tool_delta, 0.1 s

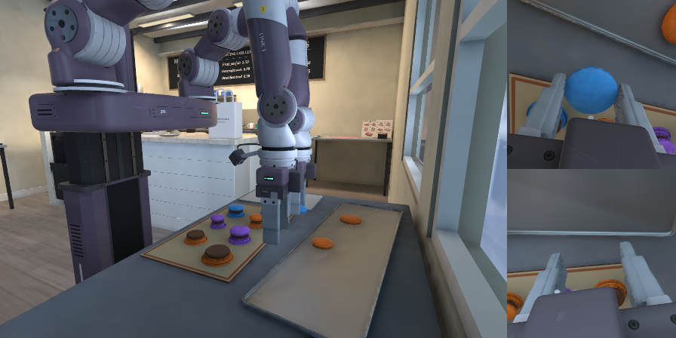R 43 203 471, 0 100 0, -36 0 -93, 60. L 114 225 673, 1 100 0, -37 0 -93, 55. Base. Camera 285, 0 18 98, 100 0 0

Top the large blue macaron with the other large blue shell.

R527452508501501500500 L466479500500499500499 B500500500
